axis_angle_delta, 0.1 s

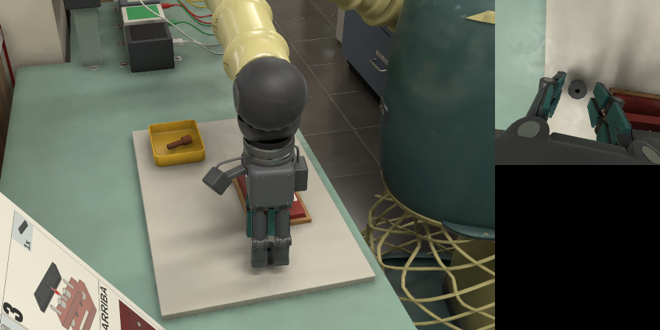R 456 434 52, 0 0 -100, 9 -100 0, 50. Camera 491 1051 623, -1 -81 -58, -100 1 0

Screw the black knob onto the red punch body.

position: -0.1 -0.1 -1.6; rotation: 0.23 0.15 0.96 0.5
